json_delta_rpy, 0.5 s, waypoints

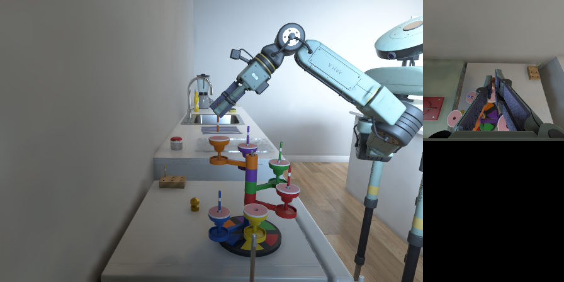R 837 267 1202, 71 -1 -71, -1 -100 0, 4. Base. Camera 867 972 1292, -1 -97 -25, -100 1 0

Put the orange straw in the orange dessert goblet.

{"arm": {"position": {"x": -2.2, "y": 6.1, "z": -3.9}, "rotation": {"roll": 0.5, "pitch": 0.2, "yaw": 0.5}, "grip": 0.00}, "base": {"forward": 0.1, "left": 0.2, "turn_left": 0.0}}
